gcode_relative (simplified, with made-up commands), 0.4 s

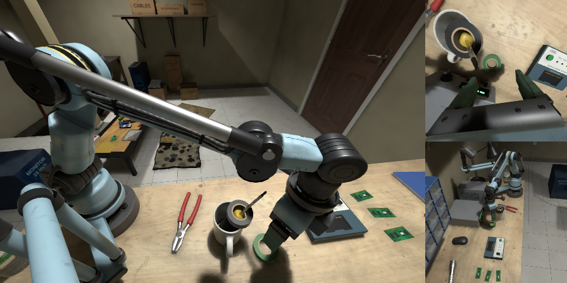R 265 -390 126, 0 1 -100, 99 -11 0, 82. Camera 61 -380 477, 55 55 -63, 71 -71 0

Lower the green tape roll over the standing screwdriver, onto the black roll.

G91 G1 X-4.0 Y-9.8 Z-31.4 A3.8 B-0.6 C-16.4 S81.9
